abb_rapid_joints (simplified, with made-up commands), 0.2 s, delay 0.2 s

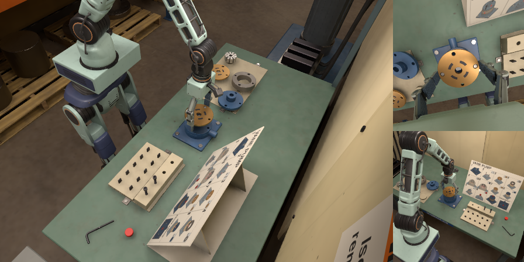R joints -15 29 -11 115 9 36 -1, 466 45 104, 0 0 -100, -2 -100 0, 111. Torso joints 440. Base. Camera 809 -616 924, -29 55 -78, 86 51 4
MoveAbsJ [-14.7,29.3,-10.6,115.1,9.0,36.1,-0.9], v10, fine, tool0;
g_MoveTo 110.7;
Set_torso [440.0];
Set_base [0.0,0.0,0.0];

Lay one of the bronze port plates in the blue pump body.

MoveAbsJ [-14.0,32.0,-9.7,115.6,9.7,32.8,-1.6], v150, fine, tool0;
g_MoveTo 97.9;
Set_base [-0.2,0.0,0.0];
